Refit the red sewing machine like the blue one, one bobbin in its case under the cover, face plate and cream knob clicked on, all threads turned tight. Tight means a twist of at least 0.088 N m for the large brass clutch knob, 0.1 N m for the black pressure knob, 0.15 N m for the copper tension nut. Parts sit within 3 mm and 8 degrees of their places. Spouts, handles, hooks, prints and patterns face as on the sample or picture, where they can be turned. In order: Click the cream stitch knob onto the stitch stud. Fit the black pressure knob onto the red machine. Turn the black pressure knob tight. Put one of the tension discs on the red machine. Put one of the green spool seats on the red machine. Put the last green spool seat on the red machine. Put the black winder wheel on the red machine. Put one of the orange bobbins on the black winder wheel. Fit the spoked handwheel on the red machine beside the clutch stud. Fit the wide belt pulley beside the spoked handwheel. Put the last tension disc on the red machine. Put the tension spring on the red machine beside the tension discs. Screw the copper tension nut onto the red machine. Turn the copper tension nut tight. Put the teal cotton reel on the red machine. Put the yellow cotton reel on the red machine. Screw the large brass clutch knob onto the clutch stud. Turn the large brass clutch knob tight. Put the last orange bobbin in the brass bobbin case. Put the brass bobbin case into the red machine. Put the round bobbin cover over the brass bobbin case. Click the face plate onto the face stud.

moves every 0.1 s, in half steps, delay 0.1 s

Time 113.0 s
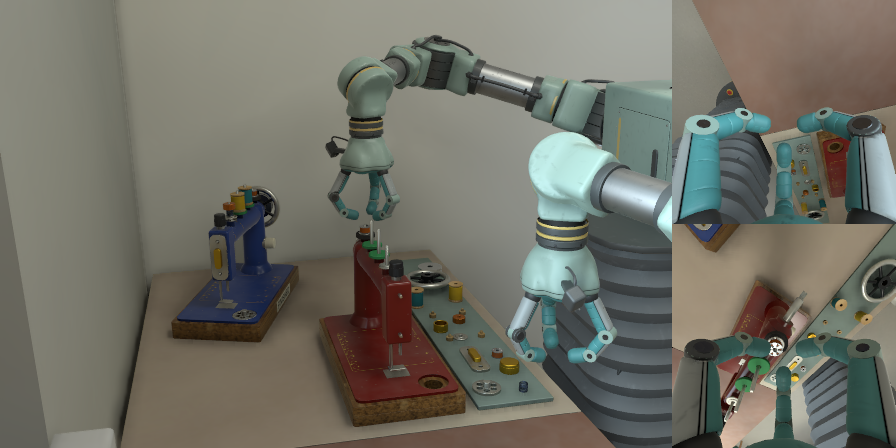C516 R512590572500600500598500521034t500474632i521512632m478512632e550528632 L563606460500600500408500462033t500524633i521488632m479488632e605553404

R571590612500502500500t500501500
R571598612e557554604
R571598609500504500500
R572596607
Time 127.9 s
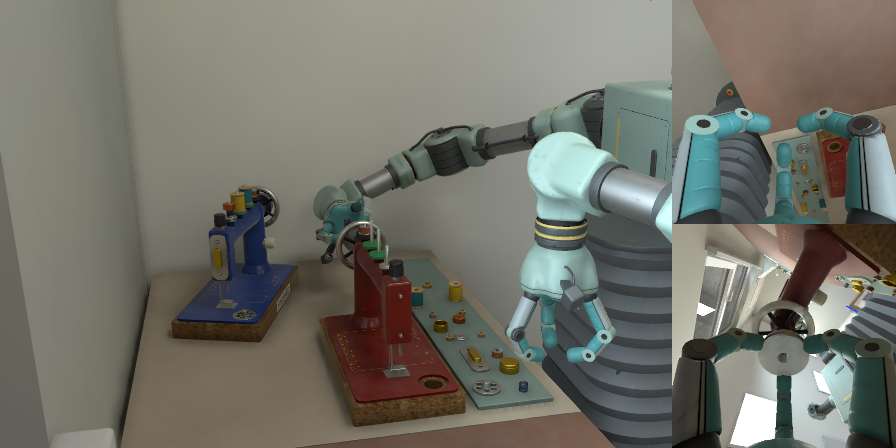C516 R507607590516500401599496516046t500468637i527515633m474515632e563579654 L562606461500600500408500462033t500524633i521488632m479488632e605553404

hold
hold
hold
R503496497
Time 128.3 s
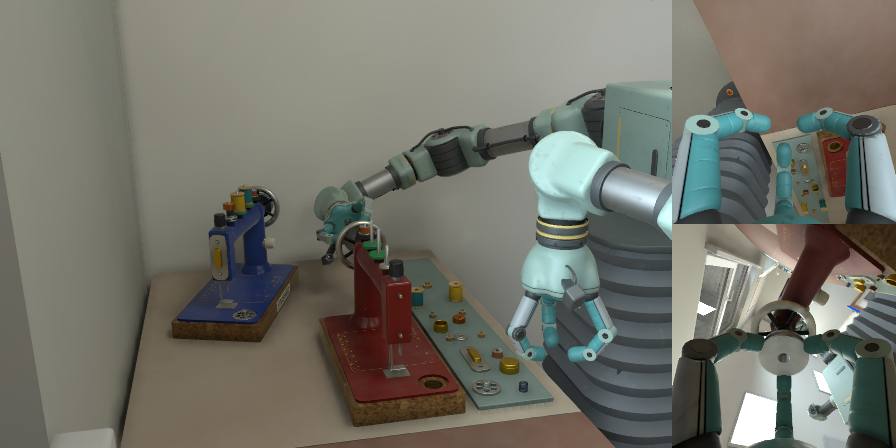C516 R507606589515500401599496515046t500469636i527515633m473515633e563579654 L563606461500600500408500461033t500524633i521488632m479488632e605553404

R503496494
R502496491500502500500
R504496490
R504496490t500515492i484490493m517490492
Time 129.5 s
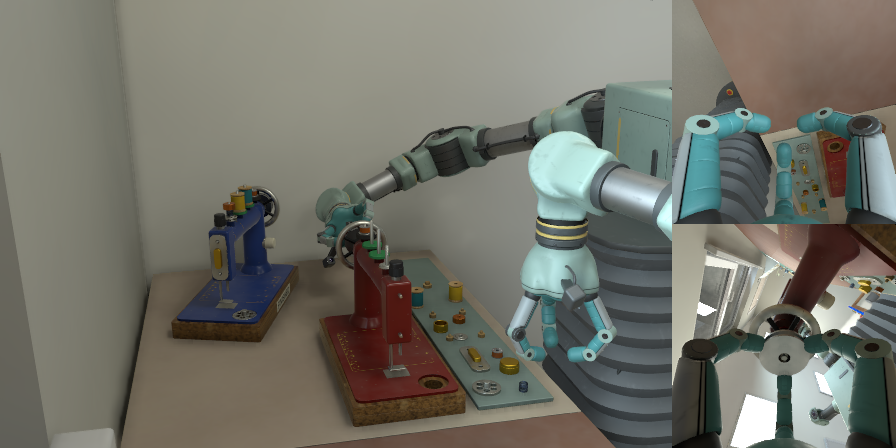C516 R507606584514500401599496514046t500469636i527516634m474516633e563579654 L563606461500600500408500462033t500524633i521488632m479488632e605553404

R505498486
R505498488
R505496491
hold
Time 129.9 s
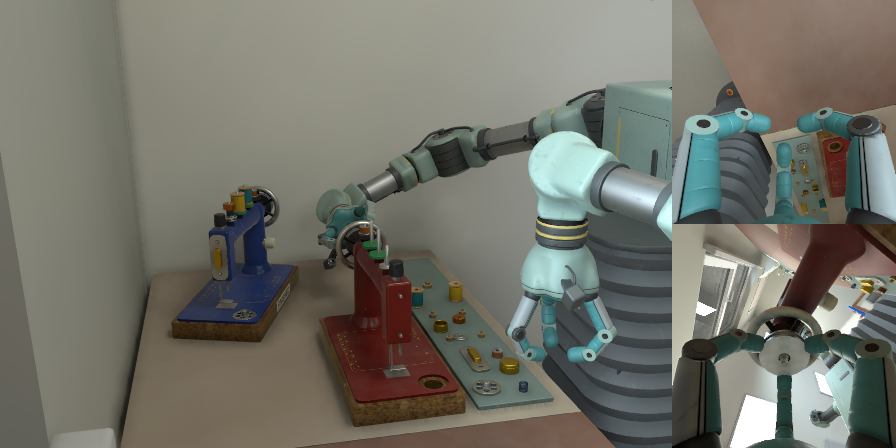C516 R508606582515500401599496515046t500469636i527516634m474516633e563579654 L563606461500600500408500462033t500524633i521488632m479488632e605553404

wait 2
Rt500512495i486491494m513492495
Rt500505498i494496498m505497498
Rt500499500i500500501m500500501
Rt500498500i501501503m499501500
Rt500497499i502502504m498501501
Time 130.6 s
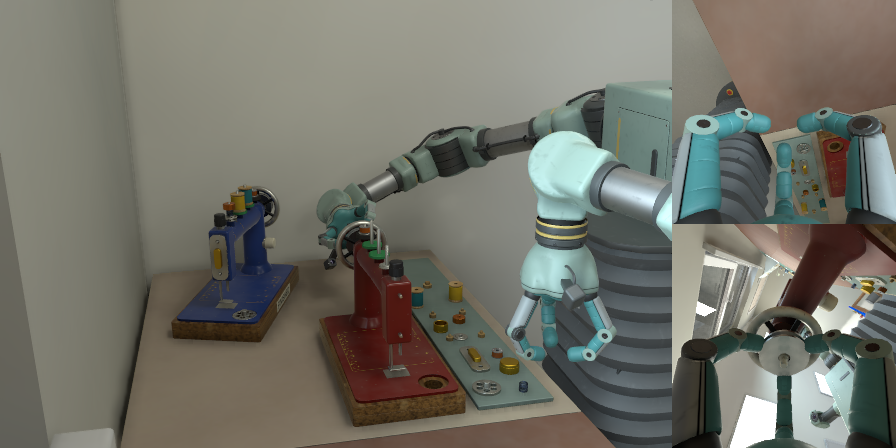C516 R508606582515500401599496514047t500469636i527516634m473516634e563579654 L563606461500600500408500462033t500524633i521488632m479488632e605553404

Rt500496499i503502506m497502503
Rt500493504i508504510m493504508
R502498504t500494506i505502506m495502506
R499498521503500500500t500497504i501500500
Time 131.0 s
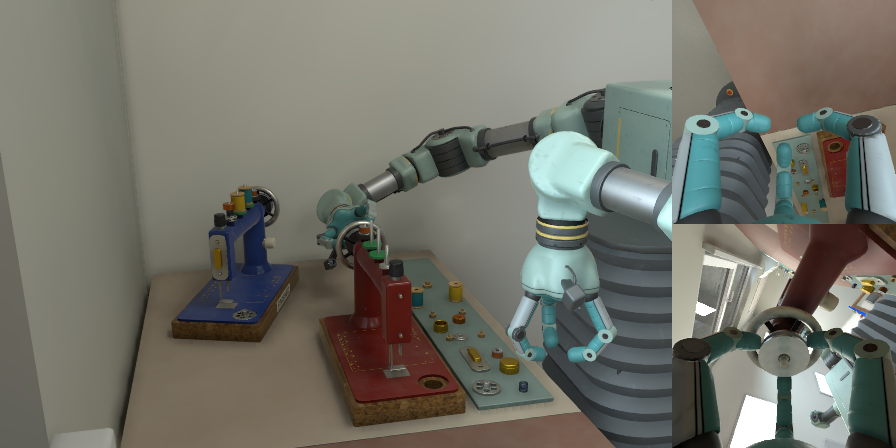C516 R508606581515500401599496515055t500464635i531519639m470518636e563579654 L563606461500600500408500462033t500524633i521488632m479488632e605553404

R498498544508500500500t500504499i499499494m505497494
R502500578522500496500t500510493i492495489m511494492
R514506600537500496500t500508492i491494491e517450535
R541518576551502492500t500509495i492495495m503498497e539434558
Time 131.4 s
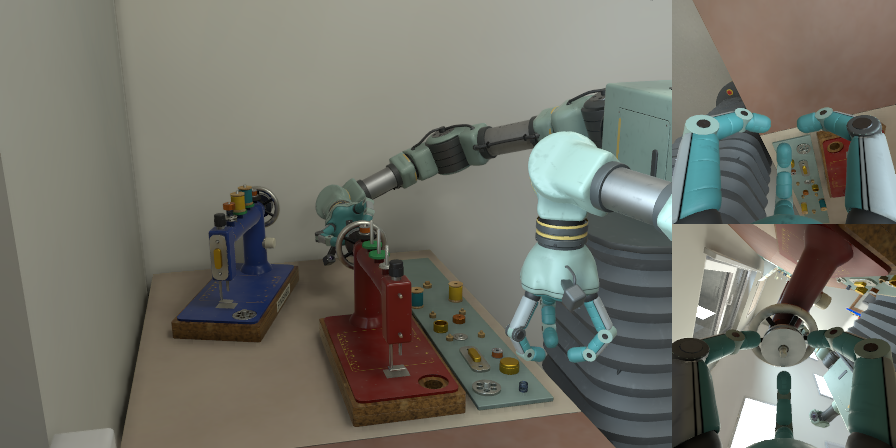C516 R507606587515505401599495514054t500465638i531518638m471517636e564577656 L563606461500600500408500461033t500524633i521488632m479488632e605554404

R569526534558504493500t500505498i498499498m503498499
R591534486563506493500t500502502i498499499m503498499
R600536459566508493500t500498504i492496496m509495496
R602538439566508493500t500496501i499499500m501500500
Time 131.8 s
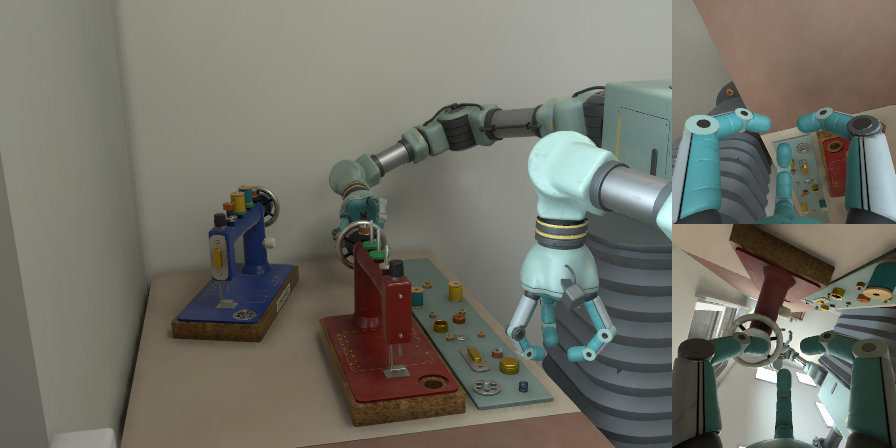C516 R517612597514536408599486509039t500473633i524514633m477514633e573565667 L563606461500600500408500462033t500524633i521488632m479488632e605553404

R596540431563510493500t500504497i499499500m501499500
R586540430561512496500t500503497i503502502m496502502
R575538430559514497500e456430465
R564536431558514499500e428418437
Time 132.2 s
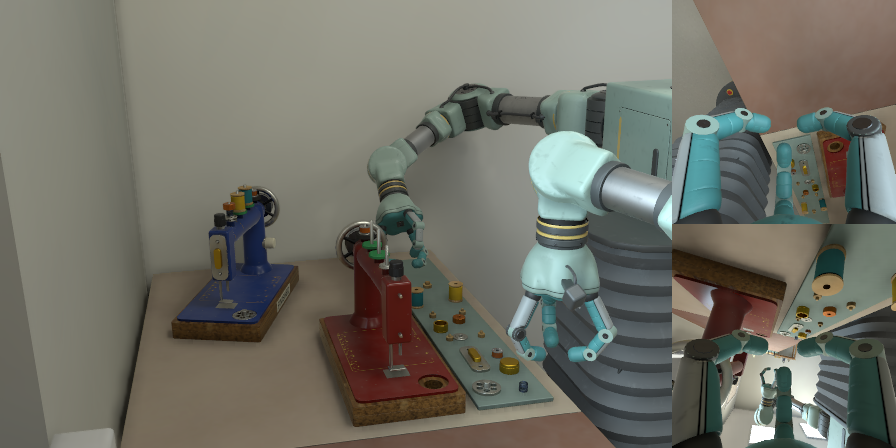C516 R533621586511568428598480496034t500474633i522512632m479512632e578556672 L563606461500600500408500461033t500524633i521488632m479488632e605553404

R557534433557514498500e408418408
R551536430558516499500e399444388
R546540426559518500500e392474366
R539544422562520503500e389498341
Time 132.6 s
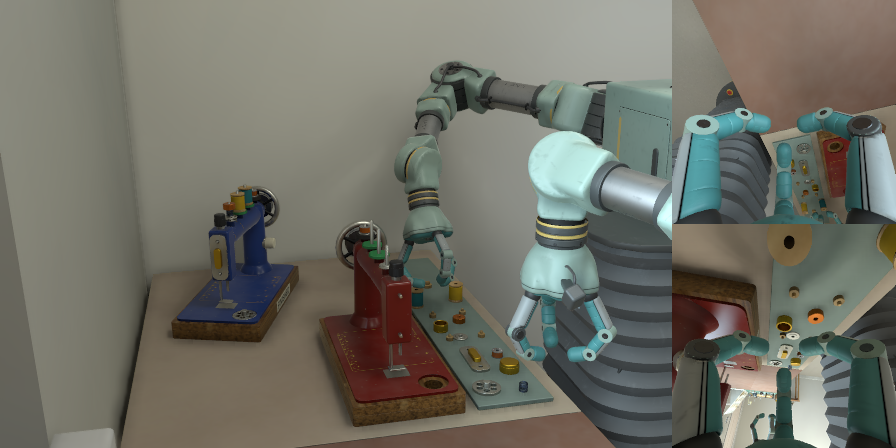C516 R544628575507589455597483482037t500474633i523513633m477513633e564543659 L563606461500600500408500462033t500524633i521488632m479488632e605553404

R538546418563520506500e391504305
R534548422558520507500
R526550445540514507500
R514546472523508505500
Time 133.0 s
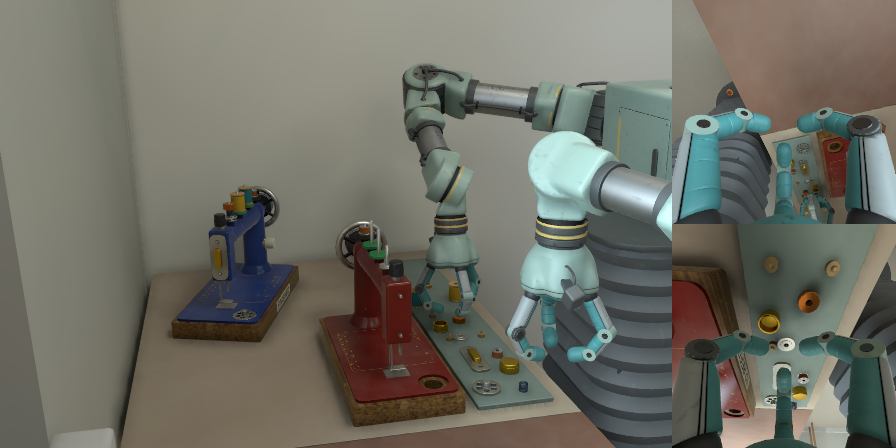C516 R549636563503599486595493469037t500474633i523513633m477513633e545542628 L562606461500600500408500462033t500524633i521488632m479488632e605553404

R507530495
hold
hold
R501498501
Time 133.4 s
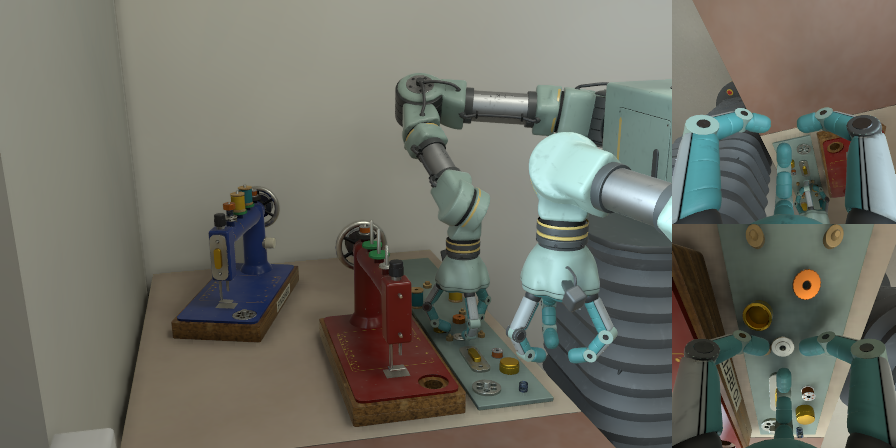C516 R552643558500600501593500463037t500474633i523513633m477513633e541546616 L563606460500600500408500462033t500524633i521488632m479488632e604553404

hold
R501502499
R501510501
R501518501
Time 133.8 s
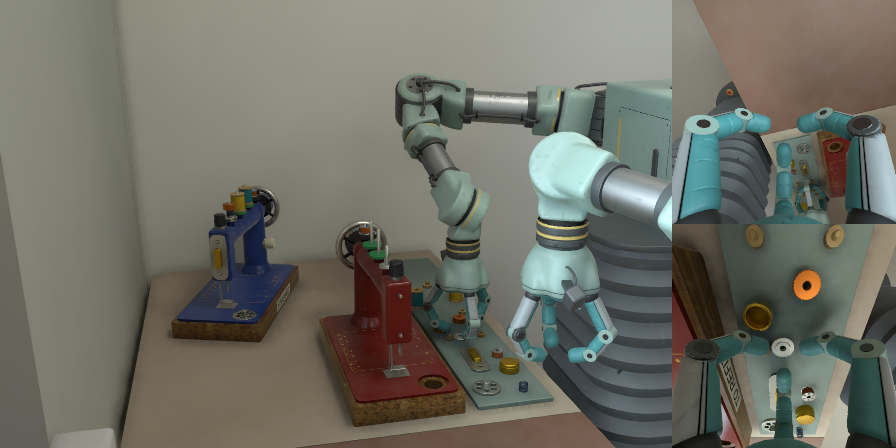C516 R552643558500600501593500463037t500474633i523513633m477513633e541546616 L563606460500600500408500462033t500524633i521488632m479488632e605553404

R500518503
R501514501t500506500i496497500m505497500
R501508501
R503506503t500501500i496497500
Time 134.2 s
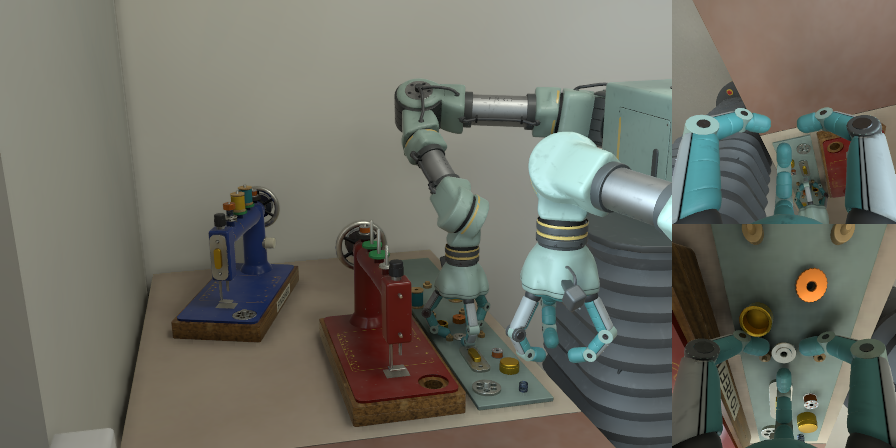C516 R551646558500600500593500463036t500475633i522513633m478513633e541548615 L563606460500600500408500462033t500524633i521488632m479488632e605553404

R504506501499500499500t500499500i496497500m504498500
Ri496498500m504498500
Rt500499500i498500500m504498500
R503504503i501501500m504498500
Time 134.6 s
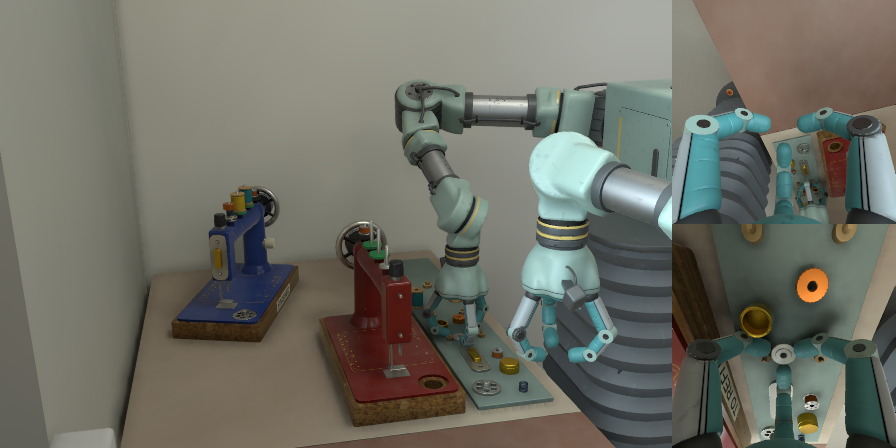C516 R551646558500600500593500463027t500475632i518510632m483509632e541549616 L563606460500600500408500462033t500524633i521488632m479488632e605553404

Rt500506498i493497497m506497497
R503500503t500513493i484491489m514492489
R503498503t500519488i476487480m521488481
R501490501t500518489m522488480
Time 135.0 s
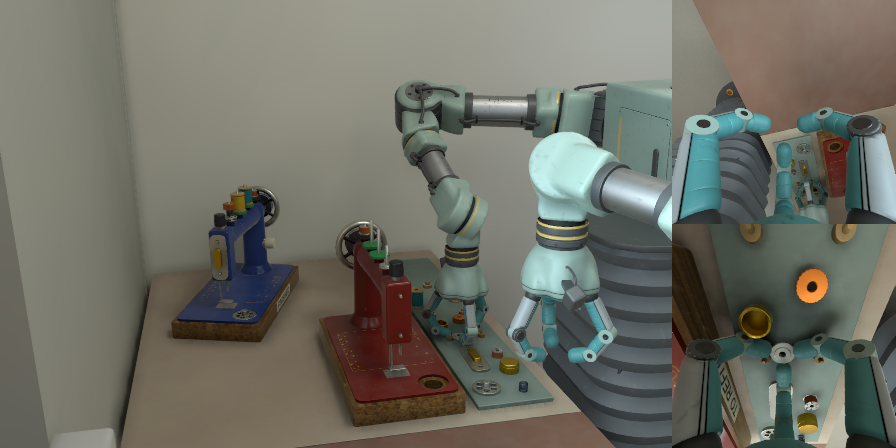C516 R551647558500600500593500463023t500477631i517509631m486507631e541549616 L563606460500600500408500462033t500524633i521488632m479488632e605553404

R501480501i477487480m522489480
R499460499
R490434491499496501500i478486480e506446500
R481406482499492501500t500515490i480487484m521491483
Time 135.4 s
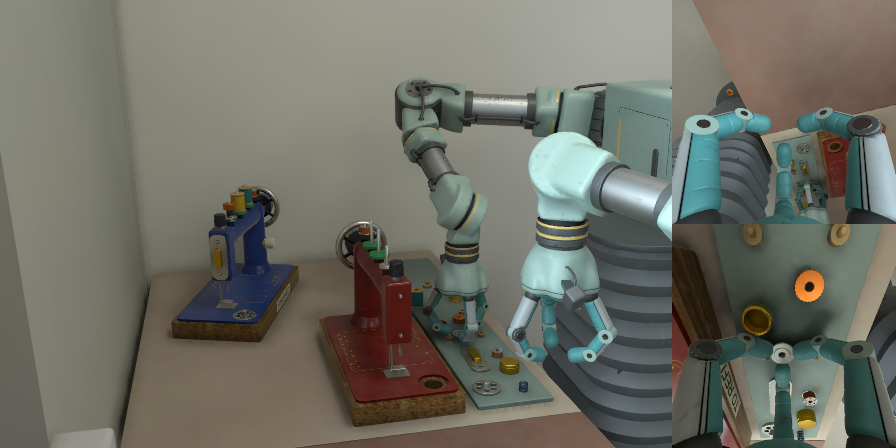C516 R551644558500600500593500463022t500478632i516510631m485507631e541547616 L563606460500600500408500462033t500524633i521488632m479488632e605553404

R469378472500486500500t500512493i484489488m517493487
R460360466500484500500
R456350462500482500500m517493487
R453350460500480500500t500512492
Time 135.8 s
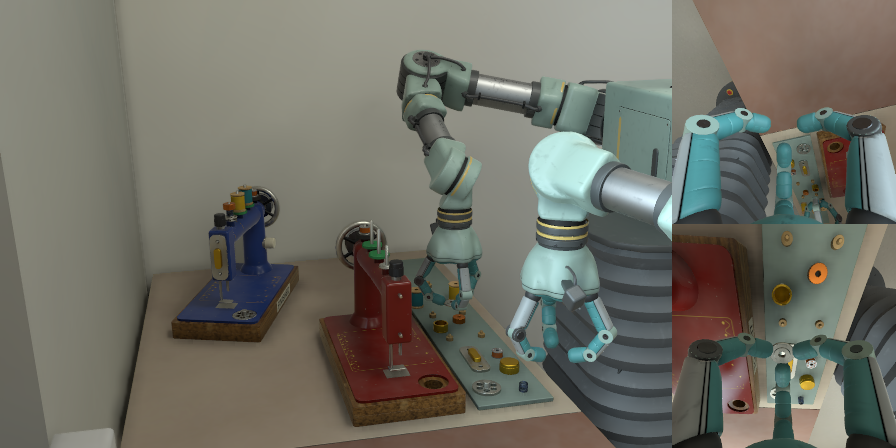C516 R546625554500600500595500470022t500478632i516510632m485507632e544532615 L563606460500600500408500462033t500524633i521488632m479488632e605553404

R450354457500478500500
R443360450500476500500
R431372439500472500500
R419392428500466500500
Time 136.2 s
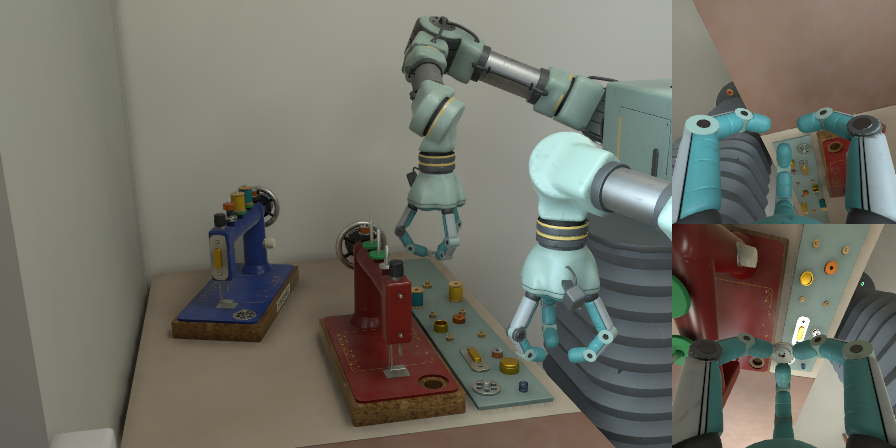C516 R537599546500600500598500482022t500478632i516510632m485507631e548517612 L563606460500600500408500462033t500524633i521488632m479488632e605553404

R407430420500462500500
R410470423500462500500i483489486m518493486
R433508443500472500500t500514491i481487484m520492484
R460524469500484503500t500516489i479486481m522491481
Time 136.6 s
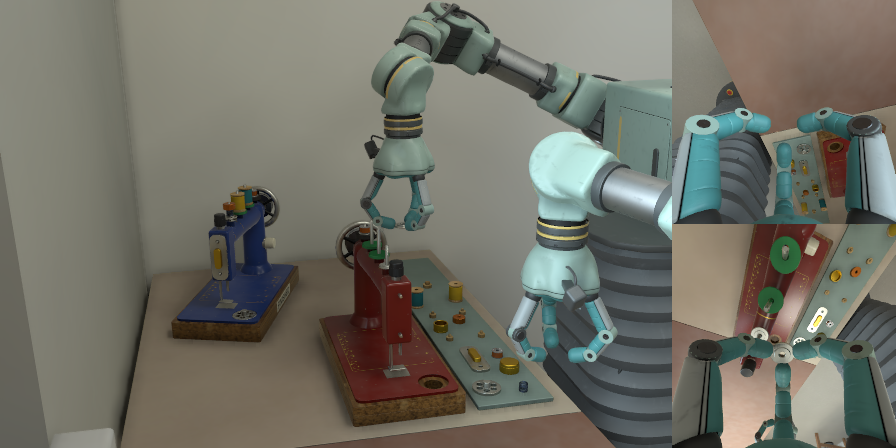C516 R522585532501600500600499503022t500478632i516510632m485507631e549513596 L563606460500600500408500462033t500524633i521488632m479488632e605553404

R486520492t500517488i478486480m523490480
R497508500t500513491i482488485m519493485
R503500503499500501500t500512492i484489487m517494487
hold
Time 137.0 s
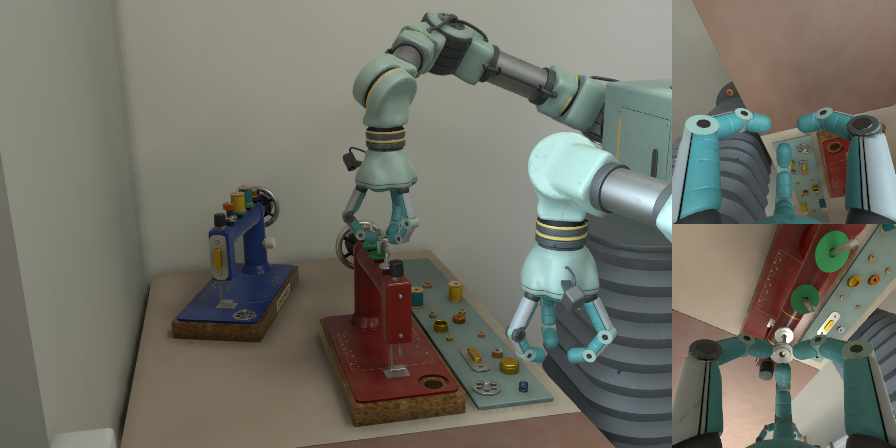C516 R516588528500600500599500510022t500478632i516510632m485507631e547516591 L563606460500600500408500462033t500524633i521488632m479488632e604553404

hold
hold
hold
R503496506
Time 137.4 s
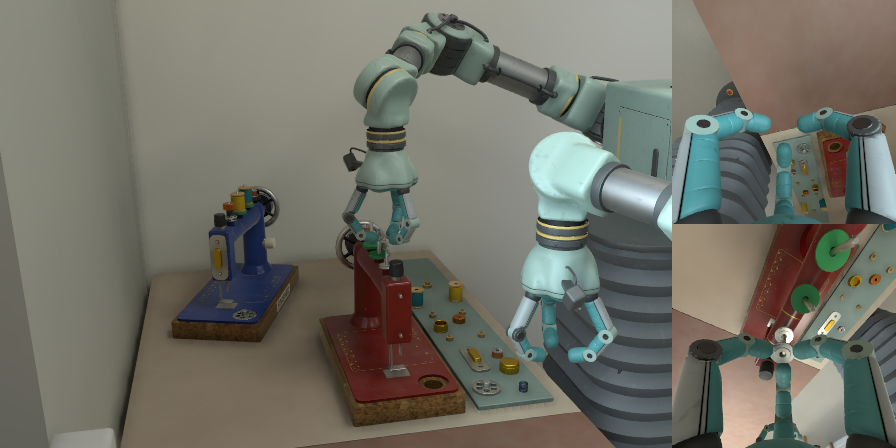C516 R516589528500600500599500510022t500478632i516510632m486507631e547517591 L563606460500600500408500462033t500524633i521488632m479488632e605553404

hold
R503496506
hold
hold
R503500503
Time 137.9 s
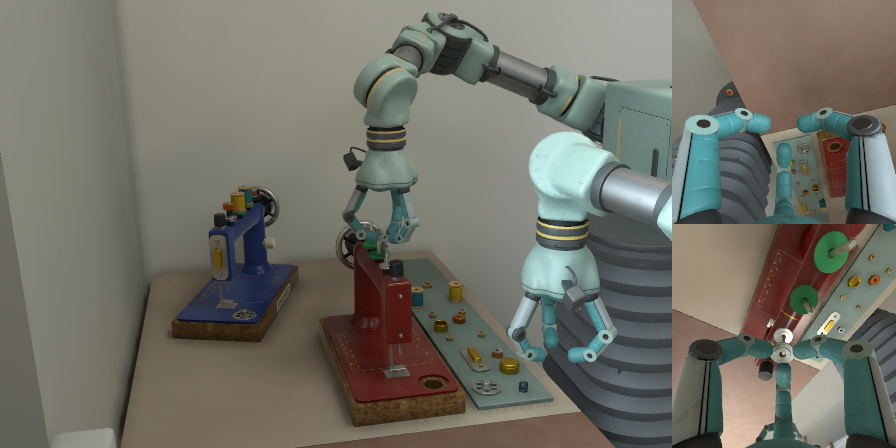C516 R516588528500600500599500510022t500478632i516510632m486507631e547516591 L563606460500600500408500462033t500524633i521488632m479488632e605553404

R504504501
R504508501
R504510501
R503508503m518495487
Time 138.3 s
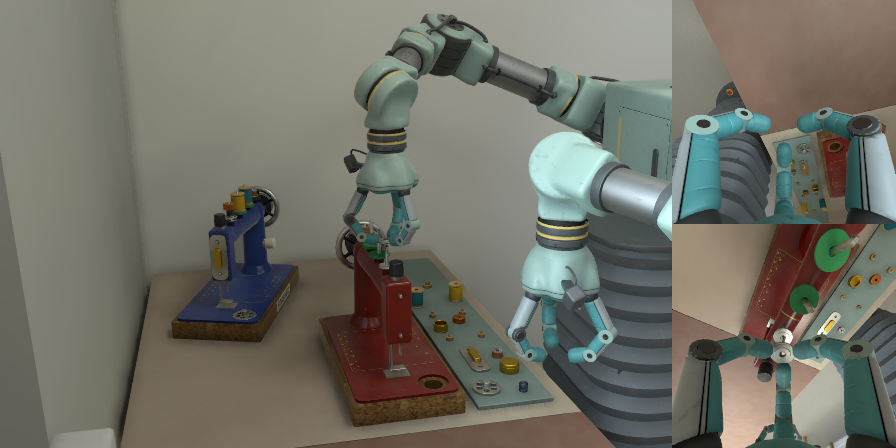C516 R516590528500600500600500510022t500478632i516510632m486507631e547517591 L563606460500600500408500462033t500524633i521488632m479488632e605553404

R503508503
R503508503
R503510503
R503510503m514490488
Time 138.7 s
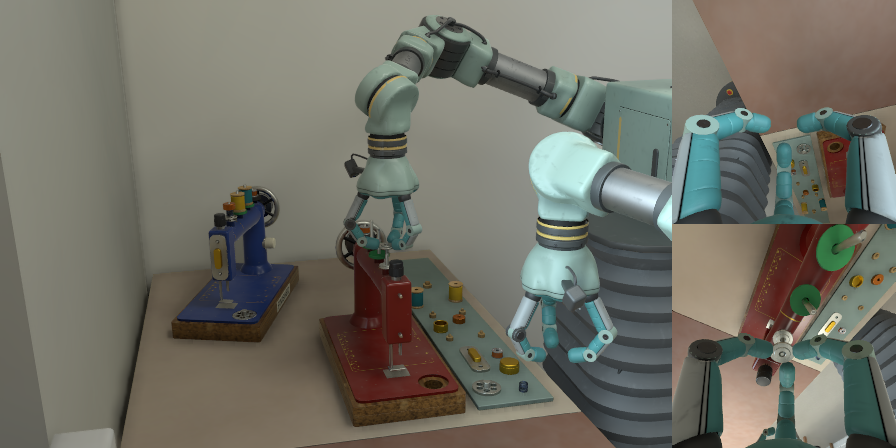C516 R517592528500600500599500510022t500478632i516510632m489512631e547518591 L563606460500600500408500462033t500524633i521488632m479488632e605553404

R501510501
R501510501m512488488
R501512501
R502512504
